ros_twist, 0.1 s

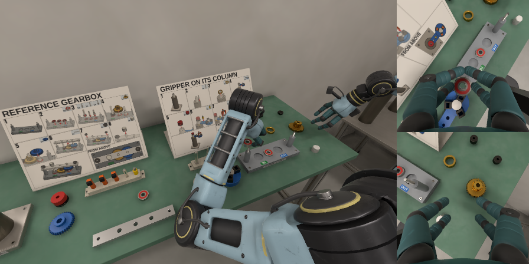R 448 -285 109, 41 26 -88, 54 -84 0, 46, tips 19 -32 131, 19 31 131, -19 31 131, -19 -31 131. L 447 68 145, 26 -39 -88, -84 -54 0, 0, tips 19 9 127, 19 -5 125, -19 -24 131, -19 23 131. Base. Camera 71 406 588, 70 -27 -66, -38 -93 -3

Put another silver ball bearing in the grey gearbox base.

right_twist: {linear: {x: 0.000, y: -0.005, z: -0.002}, angular: {x: 0.00, y: 0.00, z: 0.00}}
right_gripper: {position: 0.046}
right_thumb: {thumb_x: 0.000, thumb_y: 0.000, thumb_z: 0.000}
right_index: {index_x: 0.000, index_y: 0.000, index_z: 0.000}
right_middle: {middle_x: 0.000, middle_y: 0.000, middle_z: 0.000}
right_ring: {ring_x: 0.000, ring_y: 0.000, ring_z: 0.000}
left_twist: {linear: {x: -0.005, y: -0.164, z: -0.147}, angular: {x: -0.01, y: 0.02, z: -0.54}}
left_gripper: {position: 0.000}
left_thumb: {thumb_x: 0.000, thumb_y: 0.000, thumb_z: 0.000}
left_index: {index_x: 0.000, index_y: 0.000, index_z: 0.000}
left_middle: {middle_x: 0.000, middle_y: 0.000, middle_z: 0.000}
left_ring: {ring_x: 0.000, ring_y: 0.000, ring_z: 0.000}
cmd_vel: {linear: {x: 0.000, y: 0.000}, angular: {z: 0.00}}
